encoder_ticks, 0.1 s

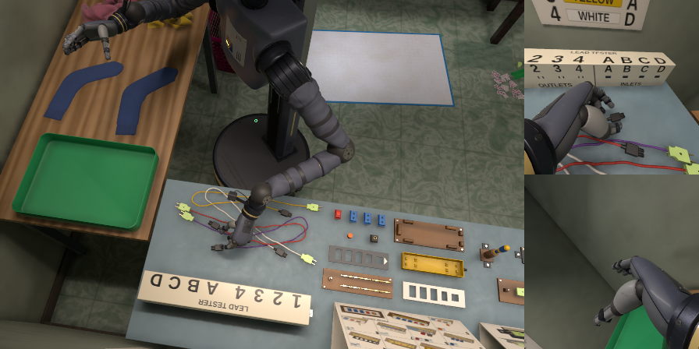R joints 15 40 -9 134 17 -39 105, 536 -170 432, 57 82 -6, 80 -53 28, 96, tips 15 -12 123, 21 106 124, 4 106 125, -13 107 122, -28 104 102. L joints -28 36 18 116 14 -46 88, 442 452 72, 57 -31 -76, -47 -88 1, 19, tips 15 -23 125, 15 -70 126, 6 -43 75, -10 -41 66, -21 -39 60. Torso joints 732. Base. Camera 522 787 1383, -22 -33 -92, -86 52 2
2218,2505,1948,3578,2247,1609,3246,96,15,-12,123,21,106,124,4,106,125,-13,107,122,-28,104,102,1726,2458,2250,3370,2205,1521,3053,19,15,-23,125,15,-70,126,6,-43,75,-10,-41,66,-21,-39,60,732,0,0,2048

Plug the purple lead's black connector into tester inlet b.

2218,2505,1949,3578,2247,1609,3246,96,15,-12,123,21,106,124,4,106,125,-13,107,122,-28,104,102,1769,2445,2218,3309,2183,1543,3044,18,15,-24,125,15,-70,126,6,-44,75,-10,-41,66,-21,-39,60,732,0,0,2048
